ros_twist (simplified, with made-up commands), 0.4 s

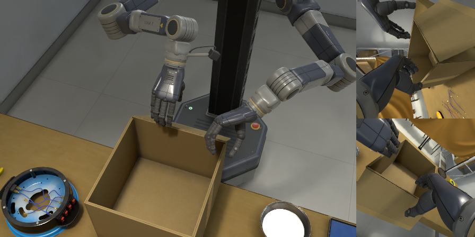R 579 -28 279, 0 0 -100, 100 1 0, 87, tips 15 -4 125, 21 98 125, 4 98 125, -12 99 122, -28 98 106. L 662 146 274, 67 4 -74, -11 99 -4, 34, tips 15 -22 125, 21 -71 125, 4 -71 126, -12 -72 122, -28 -74 109. Camera 1268 240 1158, -59 -22 -78, -34 94 0

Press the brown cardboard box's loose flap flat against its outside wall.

right_twist: {linear: {x: 0.007, y: 0.027, z: -0.021}, angular: {x: 0.00, y: 0.00, z: 0.00}}
right_gripper: {position: 0.088}
right_thumb: {thumb_x: 0.000, thumb_y: 0.000, thumb_z: 0.000}
right_index: {index_x: 0.000, index_y: 0.000, index_z: 0.000}
right_middle: {middle_x: 0.000, middle_y: 0.000, middle_z: 0.000}
right_ring: {ring_x: 0.000, ring_y: 0.000, ring_z: 0.000}
right_little: {little_x: 0.000, little_y: 0.000, little_z: 0.000}
left_twist: {linear: {x: 0.021, y: -0.012, z: -0.014}, angular: {x: 0.08, y: -0.08, z: -0.21}}
left_gripper: {position: 0.034}
left_thumb: {thumb_x: 0.000, thumb_y: 0.000, thumb_z: 0.000}
left_index: {index_x: 0.000, index_y: 0.000, index_z: 0.000}
left_middle: {middle_x: 0.000, middle_y: 0.000, middle_z: 0.000}
left_ring: {ring_x: 0.000, ring_y: 0.000, ring_z: 0.000}
left_little: {little_x: 0.000, little_y: 0.000, little_z: 0.000}
